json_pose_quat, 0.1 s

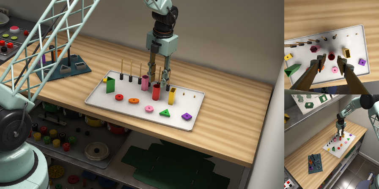R 814 -230 966, 0 0 -100, -25 -97 0, 52. Base. Camera -692 -732 1987, 76 29 -57, 40 -91 7
{"arm": {"position": [0.814, -0.230, 0.966], "rotation": [0.001, -0.992, 0.127, 0.001], "gripper": 0.052}, "base": [0.000, 0.000, 0.000]}

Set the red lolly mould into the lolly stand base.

{"arm": {"position": [0.815, -0.230, 0.939], "rotation": [0.000, -0.992, 0.127, 0.000]}}
